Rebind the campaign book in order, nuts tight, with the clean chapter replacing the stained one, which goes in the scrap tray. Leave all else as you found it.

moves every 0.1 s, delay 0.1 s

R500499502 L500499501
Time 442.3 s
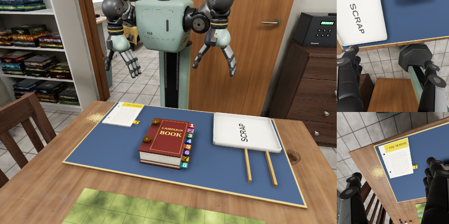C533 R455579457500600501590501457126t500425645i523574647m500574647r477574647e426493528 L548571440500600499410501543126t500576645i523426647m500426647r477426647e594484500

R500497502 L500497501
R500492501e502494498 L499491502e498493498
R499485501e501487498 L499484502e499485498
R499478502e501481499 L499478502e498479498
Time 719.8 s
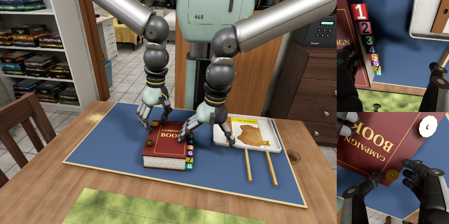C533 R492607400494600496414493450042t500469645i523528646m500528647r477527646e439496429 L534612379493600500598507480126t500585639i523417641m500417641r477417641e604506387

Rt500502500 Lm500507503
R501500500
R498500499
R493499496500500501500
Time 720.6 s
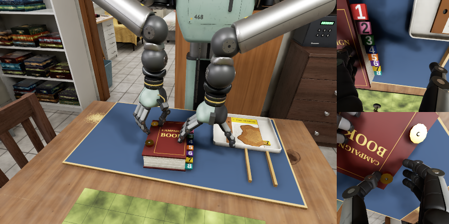C533 R490607396493600496414492450043t500467645i523528646m500528647r477527646e440496428 L534612379493600500598507480126t500585639i523417641m500417641r477417641e604506387

R480500492t500505499 Li500510505
R476500504t500506499e488497511
R480500516t500506499
R490501525t500503500 Lm500508504r500507504
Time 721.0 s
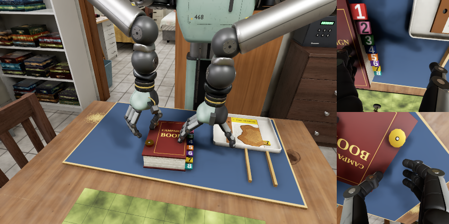C533 R482607392492600495414491451038t500473644i523528646m500528647r477527646e437495431 L535612379493600500598507480126t500585639i523417641m500416641r477417641e604506387

R503501524t500499501
R514501518t500497501
R521500508t500496501
R525500496t500494501
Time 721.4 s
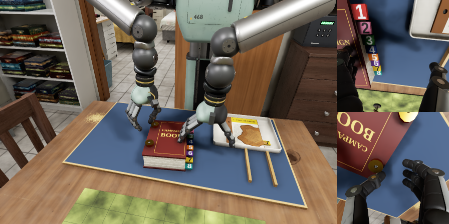C533 R484607401493600495414491450035t500475644i523528646m500528647r477527646e434495434 L534611379493600500598507480126t500585639i523417642m500417642r477417642e604506387

R521499485t500494501
R511499476t500496500
R498500476
R486500482t500502500
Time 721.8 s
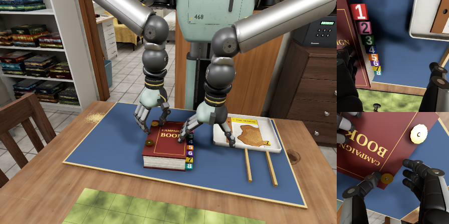C533 R490607395492600496414491450043t500467645i523528646m500528647r477527646e440495428 L535612379493600500598507480126t500585639i523417641m500417641r477417642e604506387

R478500492
R476499504t500503500 Lm500508503r500506502
R480500516t500504499
R490501526t500502500e486498513
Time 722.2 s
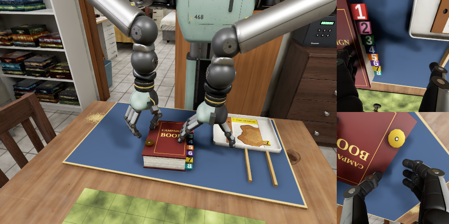C533 R482607392493600495414491450040t500471645i523528646m500528647r477527646e437495431 L534612379493600500598507480126t500585639i523417641m500417641r477417641e604506387

R503501526e495498505 Lr500506503
R516500520t500497501e504499496
R523500509
R524500496t500497500
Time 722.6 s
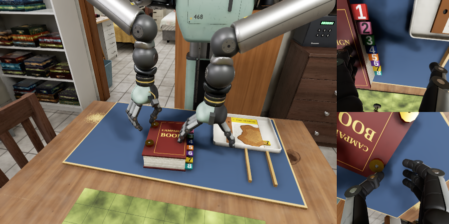C533 R484607402493600495414491450038t500473645i523528646m500528647r477527646e434495434 L534612379493600500598507480126t500585639i523417642m500418641r477418641e604506387

R522500492t500497500
R516501497t500498500 Li500509504m500507504
R509502503t500499500
Rt500500501 Lm500507504
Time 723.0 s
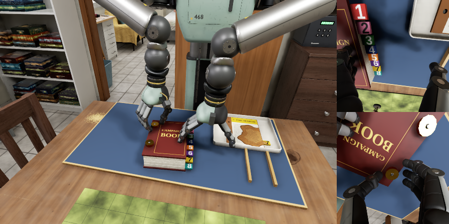C533 R492607400492600496414491450040t500470645i523528646m500528647r477527646e440495428 L534612379493600500598507480126t500585639i523417641m500417641r477417641e604506387

Rt500499500 Lr500506503
Rt500499500
hold
R501501501t500503500i500497500m500497500r500497500
Rt500507500i500493500m500493500r500494500 Lm500508504
R501502501t500510500i500490500m500490500r500490500
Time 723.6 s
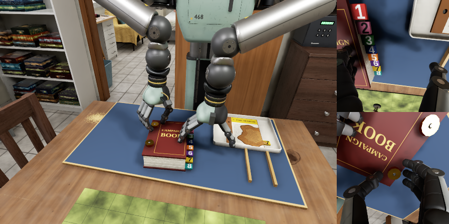C533 R492607401493600496414491450039t500471645i523528646m500528647r477527646e441495428 L534612379493600500598507480126t500585639i523417641m500417641r477417641e604506387

Rt500511500i500489500m500496500r500489500
Rt500506498i500499499m500496498r500499499
Rt500515493i500496497m500490496r500496497 Lr500506504
Rt500524486i500490495m500483494r500491495 Li500510505
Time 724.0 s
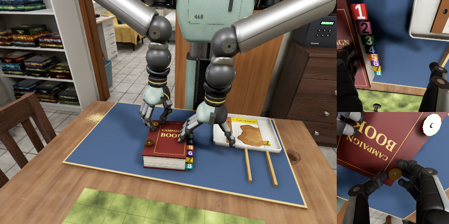C533 R493608401493600496414491450026t500480644i523517646m500525647r477517646e441496428 L534612379493600500598507480126t500585639i523417641m500417641r477417641e604506387

Rt500525486i500488495m500481494r500488495
R500499499500512500500t500526486i500487496m500476492r500487496
R499499498500535500500t500524488i500492498m500474492 Lr500507503
R499499497500550500500m500473491r500495499 Lm500509504
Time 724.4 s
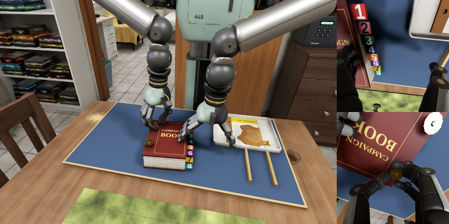C533 R493608401492600496411491456020t500487641i523506641m500525646r477507641e441496427 L535612379493600500598507480126t500585639i523417641m500417641r477416642e604506387

R497499497500555500500t500522488i500497500m500470490r500497500e501508498
R496499498500556500500t500522488m500469489r500498500
R496500499500556500500t500523488i500498500r500498500
R496500500501544500500 Lr500507503
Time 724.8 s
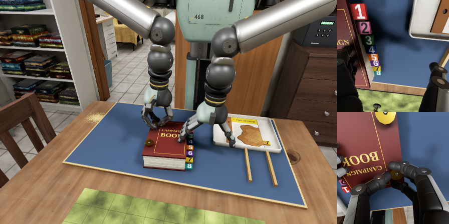C533 R494608400492600502406492532019t500488641i523501640m500525647r477501640e442500426 L535612379493600500598507480126t500585639i523417641m500417641r477417641e604506387

R496500501501522500500t500521489m500470489 Li500511505
Rt500519490i500501501m500471490r500501501 Lr500507503
R497500503500501500500t500518492i500502502m500473491r500503502
Rt500516493i500503501m500474491 Lr500507503
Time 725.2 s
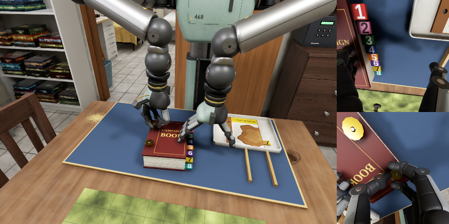C533 R493608399494600506425492566019t500488642i523500640m500525648r477500640e441502427 L534612379493600500598507480126t500585639i523417641m500417641r477417641e604506387

Rt500515493i500503501m500475491r500503501 Li500511504
R500500500500500500500t500515494i500503501m500476492r500503501
hold
Ri500500501r500500501
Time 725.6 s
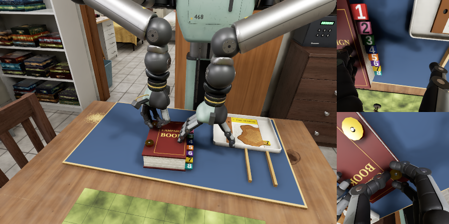C533 R493608399494600505425492566020t500487643i523503642m500524648r477503642e440502427 L534612379493600500598507480126t500585639i523417641m500417641r477417641e604506387

Ri500499500m500474491r500499500
R500500500
Li500509505
Lr500506503
hold
Rt500511496m500481495
R499500502t500503499m500494499
R498500503t500499500i500501500m500500499r500501500
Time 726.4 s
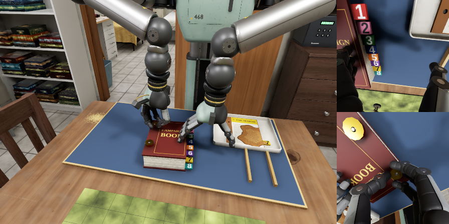C533 R493608399494600505425492566020t500488643i523503642m500525648r477504642e441502427 L534612379493600500598507480126t500585639i523417641m500417641r477417641e604506387

Rm500501500
R498501502t500500499i500502500r500502500
Rt500500499i500502500m500501500r500502500 Lm500508504
Rt500498499i500504500m500503499r500504500
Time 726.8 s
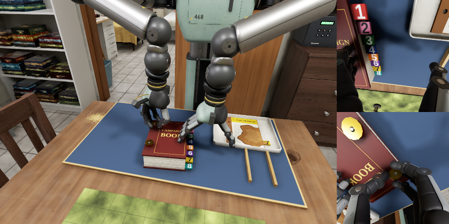C533 R493607399494600505425492566024t500484644i523504642m500526648r477505642e440502427 L534612379493600500598507480126t500585639i523417641m500417641r477417641e604506387

Rt500493500i500512502m500506499r500512502
Rt500487501i500518503m500507499r500518503
Rt500485501i500517503r500517503
Rt500491501i500512502m500502499r500512502
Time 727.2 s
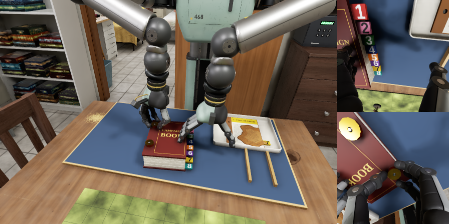C533 R492608400494600505426492566035t500478644i523515644m500531647r477515644e440502427 L534612379493600500598507480126t500585639i523417641m500417641r477417641e604506387

Rt500493501i500507501m500499499
Ri500504501m500497500r500503501 Lr500506504
Rt500496501m500497500r500502501
Rm500497500
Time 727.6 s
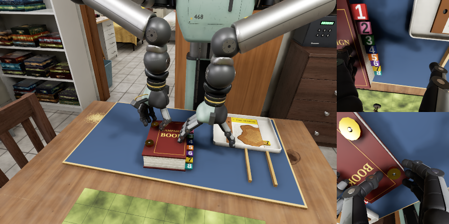C533 R492608400494600505426492566044t500470644i523527646m500532646r477527646e440502428 L534612379493600500598507480126t500585639i523417641m500417641r477417641e604506387

R500500500t500497501m500497500
R500499500500495500500
R501500501500475501500t500497501 Lr500507503
R502501502500455501500t500500501
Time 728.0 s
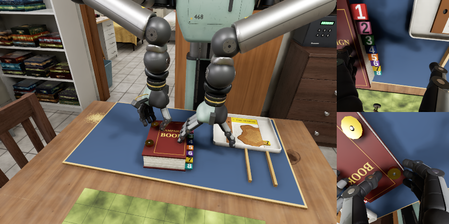C533 R492607400494600505420492560042t500468645i523528647m500528646r477528647e440502428 L534612379493600500598507480126t500585639i523417641m500417641r477417642e604506387

R501501503500446500500t500501500
R500501503501444500500t500502500e502490500
R499501503500444501500
R499501503500450501500
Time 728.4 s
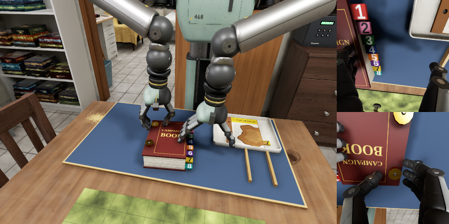C533 R493607400492600499402492484041t500469645i523528647m500528646r477528647e441499427 L534612379493600500598507480126t500585639i523417641m500417641r477417642e604506387

R499501503500470501500t500501500
R499501501500490500500 Lr500507502
hold
Li500510504
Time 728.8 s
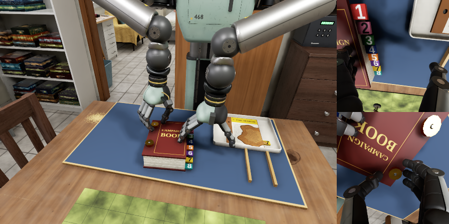C533 R493607401493600496414492449040t500470645i523528647m500528646r477528647e440497428 L534612379493600500598507480126t500585639i523417641m500417641r477417641e604506387

Rt500502500i500498500m500498500r500498500 Lr500506503
Rt500506500i500495500m500495500r500494500
R499502500t500509500i500491500m500492500r500491500
Rt500511500i500489500m500489500r500489500
Rt500503499i500499499m500498499r500499499 Lr500506504
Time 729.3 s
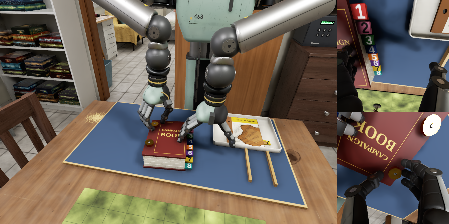C533 R493607401493600496414492450034t500474645i523523647m500525647r477523647e440497428 L534612379493600500598507480126t500585639i523417641m500417641r477417641e604506387

Rt500512495i500497498m500494497r500496498
Rt500522489i500492496m500487495r500491496 Li500509505
Rt500528485i500486495m500483494r500486495
R500499501500506501500t500521489i500491497r500491496
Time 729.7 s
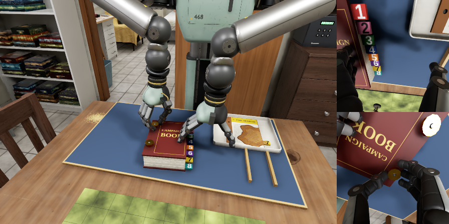C533 R492608401493600496414492450022t500483642i523517645m500523646r477516645e440497428 L534612379493600500598507480126t500585639i523417641m500417641r477417641e604506387

R499499499500526500500t500523488i500491497m500477493r500491497 Lr500507503
R499499497500546500500t500523488i500494498m500474492
R498499497500555500500t500523488i500494499m500473491r500495499e502507497
R497500497500557500500m500472490r500496499
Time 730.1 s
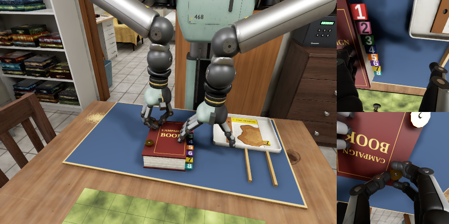C533 R493608401492600499402492483020t500487641i523505641m500525647r477504641e441499427 L535612379493600500598507480126t500585639i523417641m500417641r477417641e604506387

R496500498500557500500t500524488i500497500m500471490
R496499499500551500500t500524487r500498500 Li500510504
R496500500500531500500m500470489 Lm500509503
Rt500524488m500470490 Li500511504r500508503
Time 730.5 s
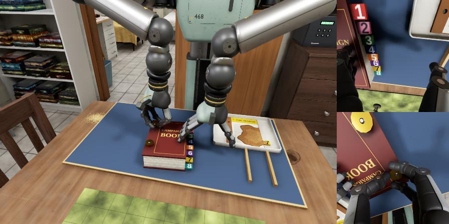C533 R493608399493600505419492559020t500487642i523501640m500525647r477500640e441503427 L534612379493600500598507480126t500585639i523417641m500417641r477417641e604506387

Rt500522489m500471490r500500501 Lm500509504
Rt500521490i500501501m500472491r500501501 Li500510505
R500500500500500500500t500519491i500502501m500473491r500502501 Lr500507504
hold
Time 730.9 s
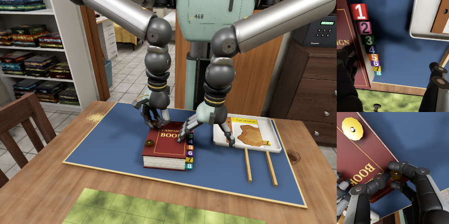C533 R493608399494600506425492566020t500487643i523501641m500525647r477500641e440503427 L534612379493600500598507480126t500585639i523417641m500417641r477417641e604506387

Rt500520490m500471490r500500501
R499500501
R500500500500500500500
hold
Rt500520491i500499500r500499499 Lm500509505
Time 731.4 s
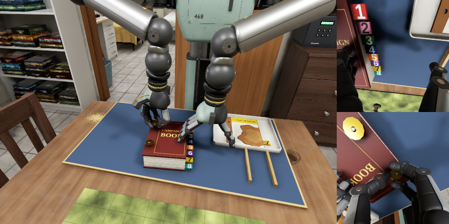C533 R493608399493600506425491565020t500488642i523502641m500526648r477501642e441503427 L534612379493600500598507480126t500585639i523417641m500417641r477417641e604506387

Lr500508504
Rt500517492m500474491
R498500501t500508496m500487497
R497500503500501500500t500500499i500501500m500499500r500501501e497496502
R497500503500502500500t500500499m500501500e499495501 Lm500509504
Rt500501499i500502500r500502501e500497500
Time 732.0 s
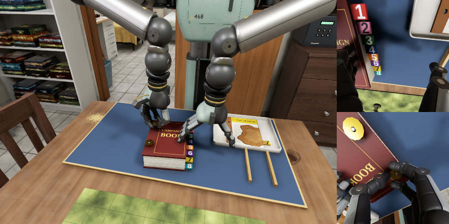C533 R493607399494600506425491566022t500486643i523501641m500526648r477500641e440502427 L534612379493600500598507480126t500585639i523417641m500417642r477417641e604506387

Rt500501499i500502500m500502500r500502500
Rt500501499i500503500m500503500r500503500
Rt500496500i500509502m500505500r500509502
Rt500490501i500518504m500506499r500518504 Lr500508503
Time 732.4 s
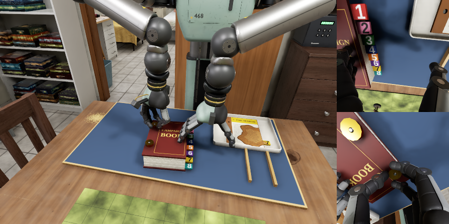C533 R493607399494600506426491567027t500483643i523503641m500527648r477502642e440502427 L534612379493600500598507480126t500585639i523417641m500417641r477417641e604506387

Rt500485501i500520504m500506499r500521504
R500500500i500516503m500503499r500517503
Rt500493501m500500499
Rt500495501i500505501m500498500r500505501
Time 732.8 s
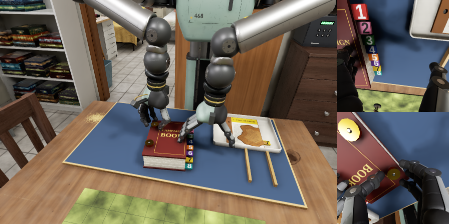C533 R492608400494600506426491567044t500472644i523523645m500534647r477522646e440502427 L534612379493600500598507480126t500585639i523418642m500418642r477418641e604506387

Rm500497500r500503500 Lr500507504
Rm500497500e502496499
Rm500497500 Lr500506503
R500500500500499500500t500497501m500497500
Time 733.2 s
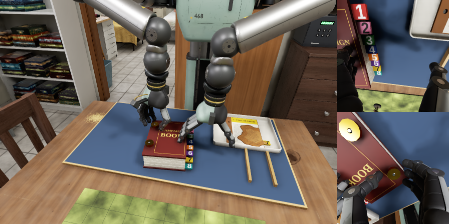C533 R492607400494600506426491567044t500470644i523527646m500531647r477527647e440501427 L534612379493600500598507480126t500585639i523417642m500417642r477417641e604506387

R501500501500483500500 Lm500508503
R501500502500461500500 Li500509504
R501500502500448500500
R501501503500445501500
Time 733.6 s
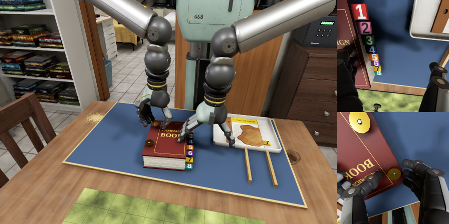C533 R492607400493600503410492543042t500468645i523527646m500528647r477528646e441499427 L534612379493600500598507480126t500585639i523417641m500418641r477417641e604506387

R501501503500445501500t500500501
R500501503501445501500 Lm500508504
R499501502501462500500t500501500
R499501502500484500500 Li500509505r500507504
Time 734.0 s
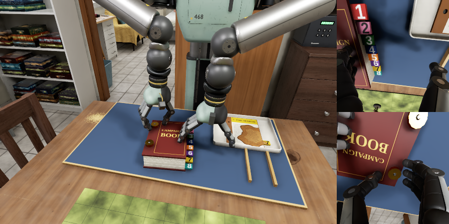C533 R493607400492600497408492463042t500469646i523527646m500528647r477528646e441496427 L534612379493600500598507480126t500585639i523417641m500417641r477417641e604506387

R499501501
Rt500501500
Rm500499500
Rt500505500i500496500m500495500r500496500
R499502500t500508500i500493500m500492500r500493500 Lm500508505
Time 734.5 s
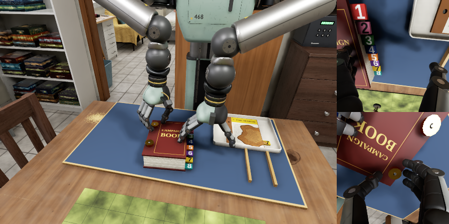C533 R493607401493600496414492450041t500469645i523527646m500528647r477528646e440496428 L535612379493600500598507480126t500585639i523416641m500417641r477417641e604506387

Rt500511500i500490500m500490500r500490500
R499502500500501501500t500508499i500496500m500498499r500496500 Li500510504
Rt500509497i500498499m500495498r500498499 Lm500509504
Rt500519491i500494497m500488495r500493497 Li500510504r500508503
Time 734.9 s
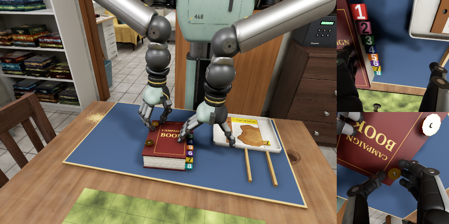C533 R492607401493600496414492450030t500476645i523520646m500523648r477520647e441496428 L535612379493600500598507480126t500585639i523417642m500416642r477417641e604506387

Rt500528484i500487494m500481493r500487494
R500500500500501500500t500525486i500488495r500487495
R500499499500517500500t500526486i500488496m500476492r500488496
R499499498500539500500i500493499m500474492
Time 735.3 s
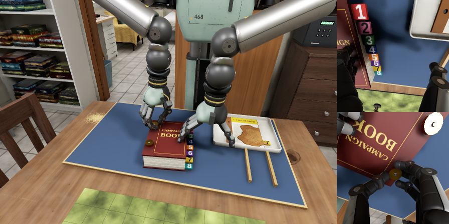C533 R493608401492600496414492450021t500485641i523509641m500524646r477509642e441496428 L534612379493600500598507480126t500585639i523417641m500417642r477418641e604506387

R498499497500552500500t500523488m500473491
R497500497500557500500t500523488i500497500m500471490r500497500e501507498
R496500497500557500500m500470489
R496500498500556500500i500498500m500469489 Lr500507504
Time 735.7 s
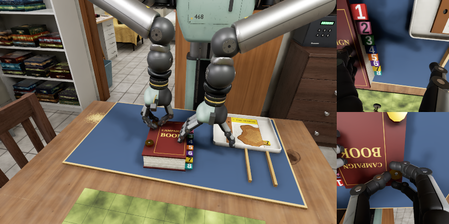C533 R493608400492600502402492516019t500488641i523502640m500524647r477502640e442499426 L534612379493600500598507480126t500585639i523417641m500417641r477417641e604506387

R495500499501540500500t500523488i500498500r500499500
R496500501501518500500t500522489i500499500 Lm500509504
R496500502500505501500t500520491i500501501m500470489r500501501
Rt500518492i500502501m500472490r500502502
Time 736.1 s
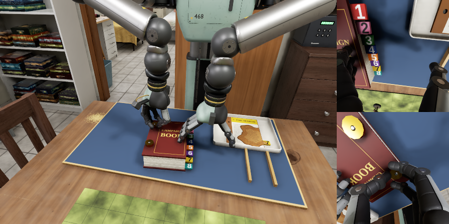C533 R493608399495600506425492566019t500488641i523500640m500524648r477501640e440502427 L534612379493600500598507480126t500585639i523417641m500417641r477417641e604506387

Rt500516493i500503501m500475491r500503501
Rt500508497i500501500m500489497r500501500
Rt500501499i500499499m500501500r500499499 Lr500508504
R497500501t500500499 L504505502i500510505
Ri500500499m500501500r500500499 L504497502
